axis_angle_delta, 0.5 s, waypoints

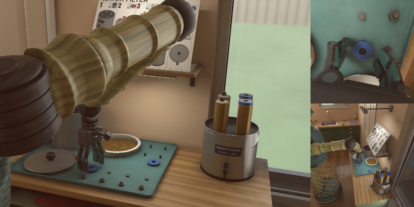R 671 23 35, 0 0 -100, -98 22 0, 70. Base. Camera -293 -593 631, 89 33 -30, 36 -93 3

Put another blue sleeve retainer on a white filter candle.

position: 0.0 0.0 -0.8; rotation: -0.62 0.36 -0.70 0.2
base: 0.0 0.0 -0.1
